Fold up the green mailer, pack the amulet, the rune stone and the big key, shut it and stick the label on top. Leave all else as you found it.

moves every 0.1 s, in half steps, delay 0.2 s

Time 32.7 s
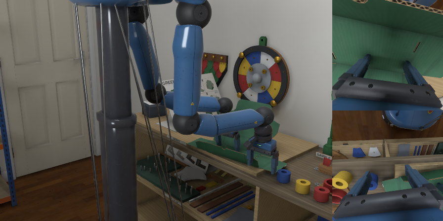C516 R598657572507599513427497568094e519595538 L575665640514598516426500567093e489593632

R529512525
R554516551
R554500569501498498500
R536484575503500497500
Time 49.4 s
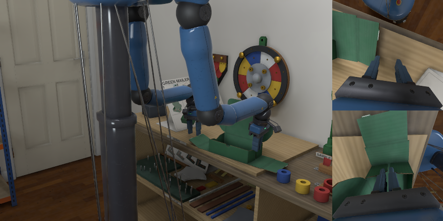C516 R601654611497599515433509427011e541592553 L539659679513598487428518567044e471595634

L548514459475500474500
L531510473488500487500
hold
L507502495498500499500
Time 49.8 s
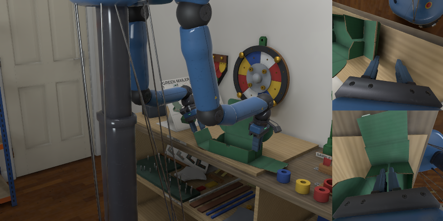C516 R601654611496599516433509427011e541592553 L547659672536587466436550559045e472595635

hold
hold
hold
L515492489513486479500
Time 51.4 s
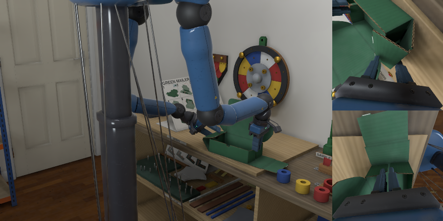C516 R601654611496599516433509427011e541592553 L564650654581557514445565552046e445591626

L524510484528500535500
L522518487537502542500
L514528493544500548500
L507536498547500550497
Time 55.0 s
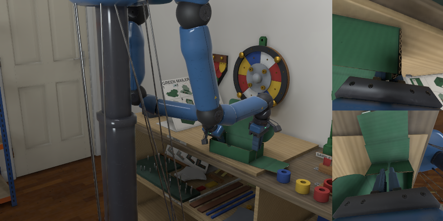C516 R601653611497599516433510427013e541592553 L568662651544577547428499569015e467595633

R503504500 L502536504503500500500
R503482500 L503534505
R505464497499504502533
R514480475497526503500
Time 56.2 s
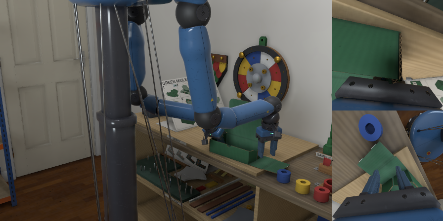C516 R610654592502599511401503488045e541593548 L568663651542579545428499569014e468595633

R571518487495558503500
R573516488495558503500
R573516488495558503500
R574518490495560503500
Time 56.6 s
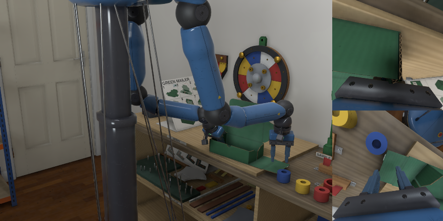C516 R624658587503600505405501532045e553589552 L568663651542579545428499569014e468595633

R570516489495556503500
R545510494496532502500
R517504499497510500500
hold
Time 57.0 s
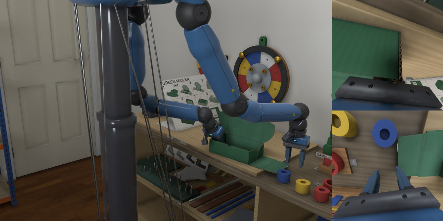C516 R639661585501600500426501568045e567582556 L568663651542579545428499570014e468595633

hold
hold
hold
hold
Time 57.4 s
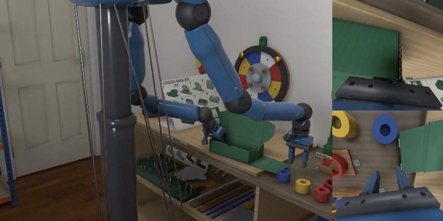C516 R639661584502600499428502569045e567582556 L568663651542579545428499570014e468595633

hold
R506506502
hold
R507506501
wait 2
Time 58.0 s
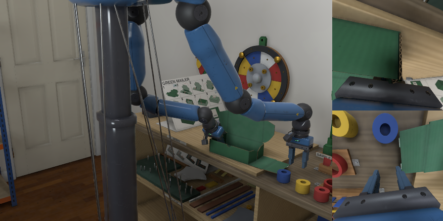C516 R639661585502600499427502569045e567582557 L568663651542579545428499570014e468595633

hold
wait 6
L502514507
L503502508
L505496507
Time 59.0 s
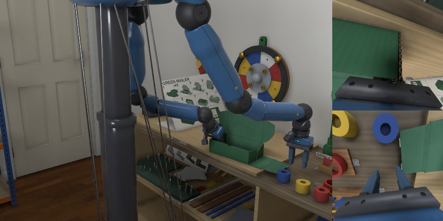C516 R639661584502600499427502569045e567582557 L568663651542579545428499570014e468595633

L505496504
L502504501
L499512502
L499518502
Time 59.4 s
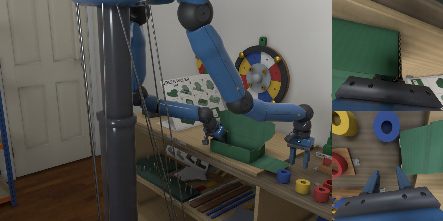C516 R640661584501600499427502569045e567582556 L569662651543577546428499570014e468595633

R502502501 L497522503
L497528503
L496530502
L495534503
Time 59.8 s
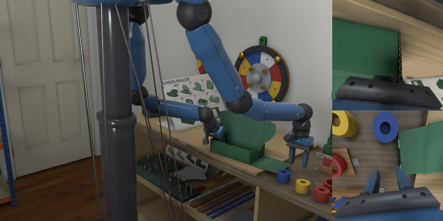C516 R639661585502600499427502569045e567582557 L570663651542579544428499570014e469595633

L495538503
L495538503
hold
hold
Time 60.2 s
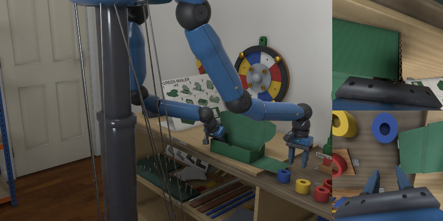C516 R639661585502600499427502569045e567582557 L570664651542580543428500570014e469595633

hold
hold
R504502498
hold
hold
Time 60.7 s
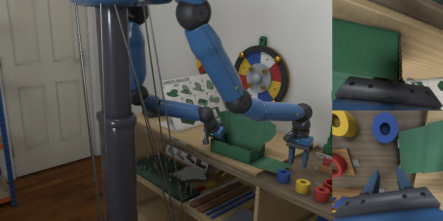C516 R639661585502600499427502569045e567582557 L570664651542580543429500570014e469595633

hold
L497524503511500496490
L499512502510502498500
L500502503510502495500
R501500498 L500496503
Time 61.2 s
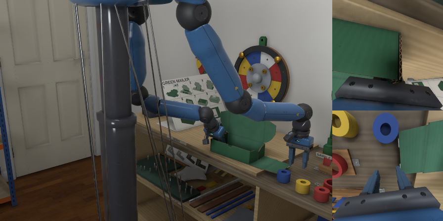C516 R639661584502600499428502569045e567583556 L570664651542580543429500571013e469595633

L502496501
hold
hold
hold
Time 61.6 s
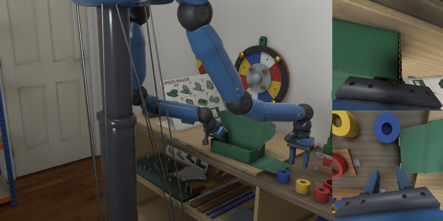C516 R640661584501600499428502569045e567583556 L570662651545577545430500571013e467595633

hold
L497502503504498501500
hold
R496500502
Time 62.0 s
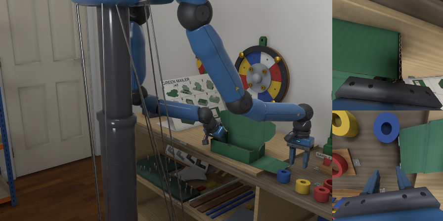C516 R640661584501600499427502569045e567583556 L570662651545577545430500571013e467595633

R496498502
hold
hold
hold
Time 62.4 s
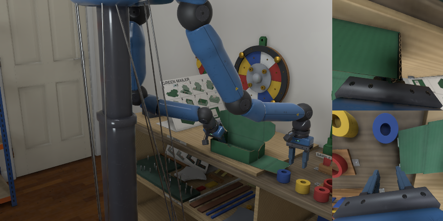C516 R639661585501600499427502569045e566583556 L570662651545577545430499571013e467595633

L499508504
L498514506506500500500
L496518507507500498500
L494524508508500497500
R502502501 L492530509510500495500
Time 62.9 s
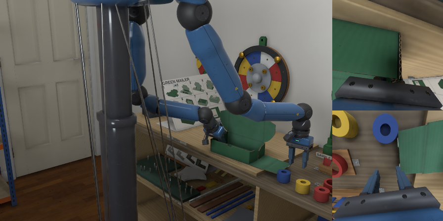C516 R639661584502600499427502569045e566583556 L570663651544578544430500571013e468595633

L491534511511498493500
hold
L490532512
hold
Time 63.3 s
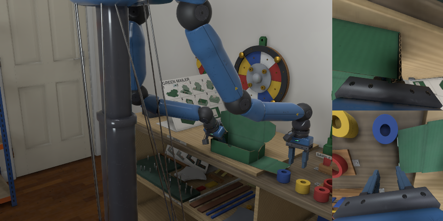C516 R639661584502600499427502569045e566583556 L570663651544579543430500572013e468595633

hold
hold
hold
R504502501
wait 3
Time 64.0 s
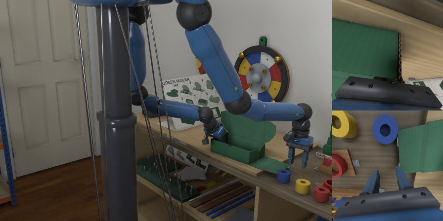C516 R639661584502600499427502569045e566583556 L570663651544579543430500572013e468595633

L490532512515498492507
R503502503 L490534512
L488536514
hold
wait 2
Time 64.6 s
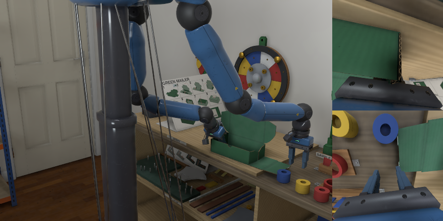C516 R639661584502600499427502569045e567583556 L570663651544579543431500572013e468595633

hold
L492522509515498497505
L495508506517500504500
L498500506519500508500
L499496504518500510500
L500498503513498506505
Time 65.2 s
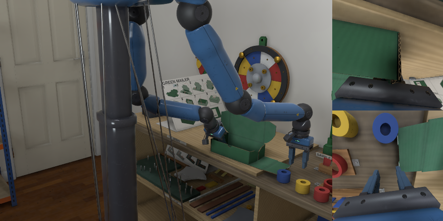C516 R639661585501600499427502569045e566583556 L570663651542579545432495573015e469595633

hold
L499508504510498503500
L499512507512498502500
L498516509
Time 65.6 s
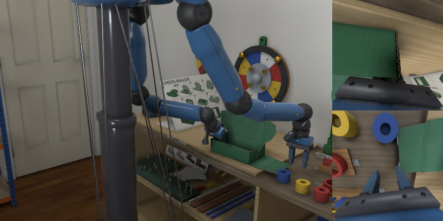C516 R639661585501600499427502569045e566583556 L570662651541578547432492573015e469595632

L498520512511498499500
L497524513513498498500
L495528515514498496500
L491532516517498496500
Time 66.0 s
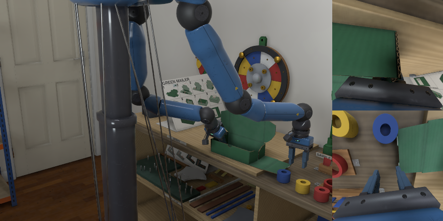C516 R639661584502600499427502569045e566583556 L570663651541578547433491573016e470595632

L491534516
hold
hold
hold
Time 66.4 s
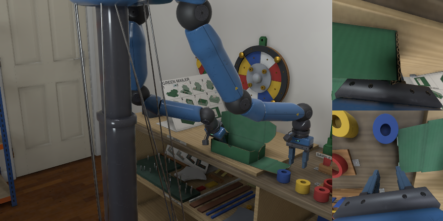C516 R639661584502600499427502569045e567582556 L570663651542578547433491573016e471595632

hold
L489534517
hold
R505504504
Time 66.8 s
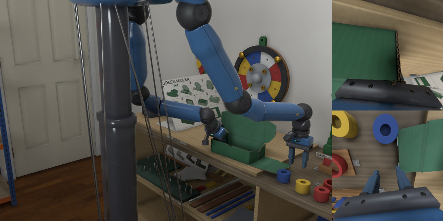C516 R639661584502600499427502569045e567583556 L570663651542578547433491573016e470595632

hold
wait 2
L489534517516498493510
L489534517516498490504
L489536517516498490500
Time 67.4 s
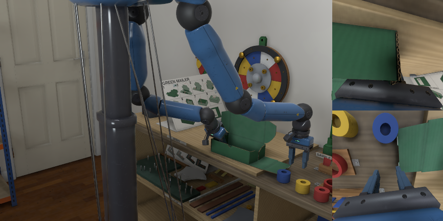C516 R639661584502600499427502569045e567582557 L571663651542577547433492573015e470595632

L489536517516498490500
R503502503 L486538517515498489497
L486540517
L484542518515496492500
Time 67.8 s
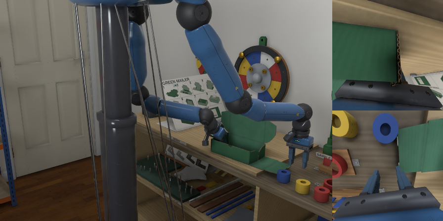C516 R639661584502600499427502569045e567582557 L571663651545576547433494574020e469595633

hold
L484544518515496492497
hold
L483544517
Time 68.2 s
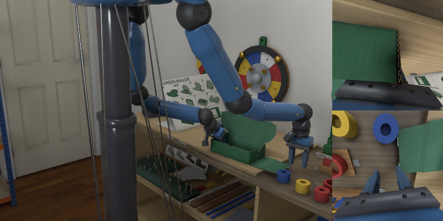C516 R639661584502600499427502569045e567582557 L571663651546575548432494573023e469595633

hold
hold
hold
hold
L483544517515498495523
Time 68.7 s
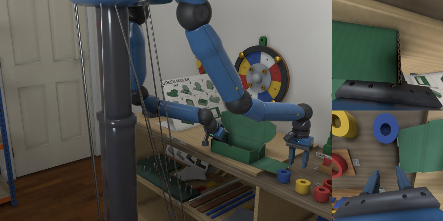C516 R639661584502600499427502569045e567582557 L571662651546575548432494573020e469595633

hold
hold
hold
hold
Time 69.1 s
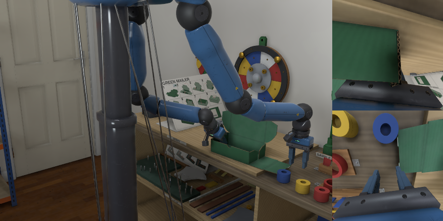C516 R639661584502600499427502569045e567582557 L571662651545575548433494574020e469595633

hold
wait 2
L483544517514496493475
hold
hold
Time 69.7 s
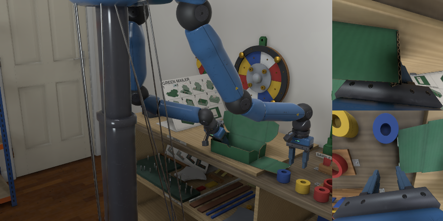C516 R639661584502600499427502569045e567582557 L571663651545575548432493573043e469595633

hold
hold
hold
L484542518516498493500
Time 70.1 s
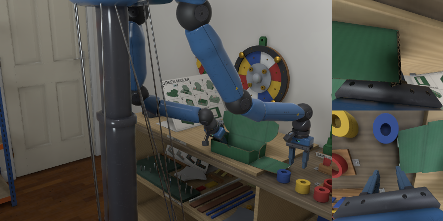C516 R639661584502600499427502569045e567582557 L571663651545575548432494573019e469595633

L486540520518498491500
L486540522521496491500
L483542523521496494500
L483544523
L482544524518498497500
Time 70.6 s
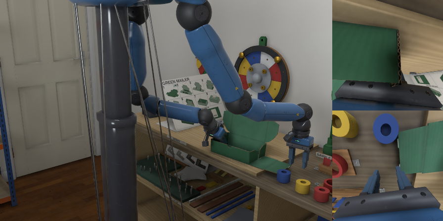C516 R639661584502600499427502569045e567582556 L571662652546573550432493573019e469595633

L481544526520498498500
hold
L479544527518496497500
L478544529520496498500
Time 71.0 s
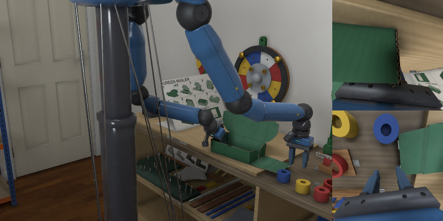C516 R639661584502600499427502569045e567582556 L571662652545573552433490573020e469595632

L477544530520496498500
L477544530520496498497
L477544530520496498500
hold
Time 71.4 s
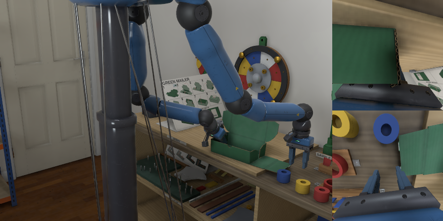C516 R639661584502600499427502569045e567582556 L571662652544572553433488573021e470595632

hold
hold
hold
hold
L478544529518498497500
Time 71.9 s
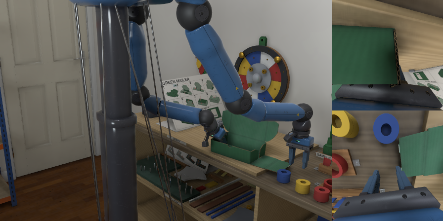C516 R639661584502600499427502569045e567582557 L570662652543572554432487572021e470595632

hold
R502502507
hold
R502502507
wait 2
R483496520503476500492 L479542527517496496500
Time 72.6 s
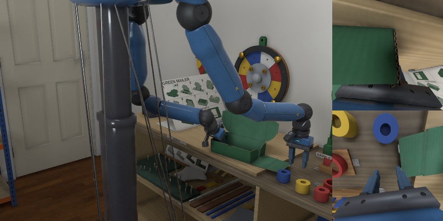C516 R639661584502600499427502569045e567582557 L570662653543572554432486572021e470595632

R465490535504450498500 L481540526
R458486540504440498500 L482538524517494496500
R458486540504442498500 L483536523514492496500
R458488537504442498500 L487534521514492496500
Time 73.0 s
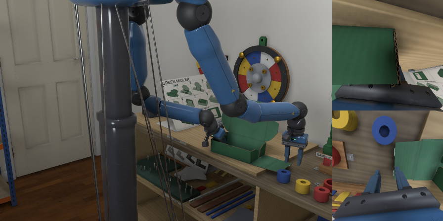C516 R632658590503600503410501544037e560586556 L570662653542572555431486571021e470595632

R459488536506442500500 L489532519514492496500
R459488539506442500500
R459488539506442500500
R459488539507442498500
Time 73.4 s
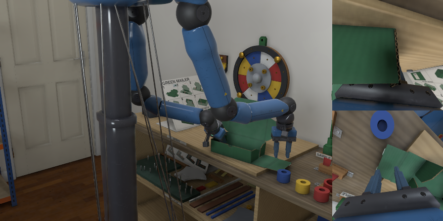C516 R622655597502600508400502501037e552589555 L570662653541573555429487570020e471595632

R459488536505442497500
R460488537504440498500 L490532518
R459488539506440500500
R460486537506442500500
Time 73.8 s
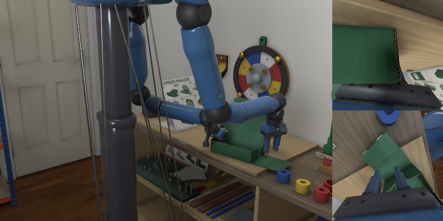C516 R613651605499599512410505457037e547591554 L570662653541573555429487570020e471595632

R463490534504446498500
R478500523503468500500
R495514509502490501500
R505524504
